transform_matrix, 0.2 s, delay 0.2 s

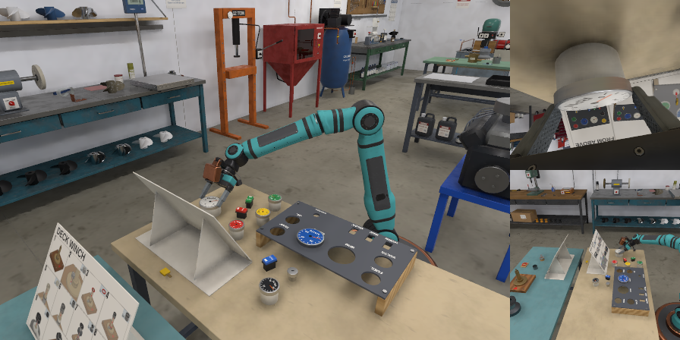R 652 -514 904, 77 4 -64, -5 100 0, 91. Base. Camera 1383 393 1603, -67 -60 -44, -66 75 -1
matrix: -0.637 -0.047 0.769 0.652 -0.028 0.999 0.037 -0.514 -0.770 0.002 -0.638 0.904; gripper: 0.091
base: 0.000 0.000 0.000

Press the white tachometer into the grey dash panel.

matrix: -0.637 0.003 0.771 0.650 0.002 1.000 -0.002 -0.485 -0.771 0.000 -0.637 0.965; gripper: 0.081
